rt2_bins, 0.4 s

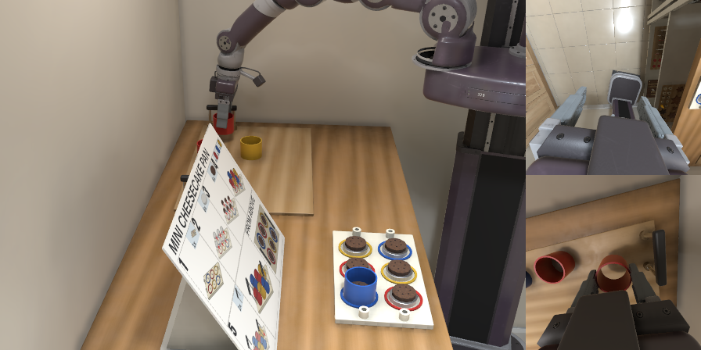R -6 -748 933, 3 -12 -99, -97 -23 0, 57. L 441 211 1094, 0 0 -100, 0 -100 0, 94. Base. Camera 1437 -150 1594, -84 -28 -47, -32 95 0

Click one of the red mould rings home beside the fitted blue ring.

0 170 163 160 128 128 128 125 128 128 128 128 128 128 0 128 128 128
